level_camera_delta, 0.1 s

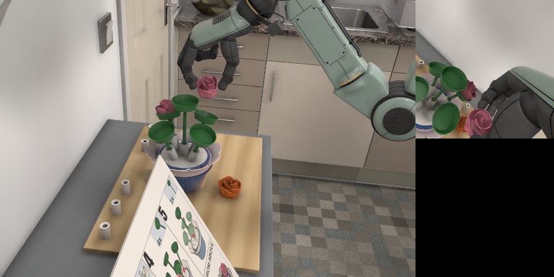R 17 378 850, -5 99 12, -100 -6 5, 43, tips 20 23 149, 30 85 150, 8 84 150, -13 49 72. Camera 603, 3 52 85, 100 -5 0

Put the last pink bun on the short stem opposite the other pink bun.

R504465462505486501484t500505499i500497499m500497499r500501499
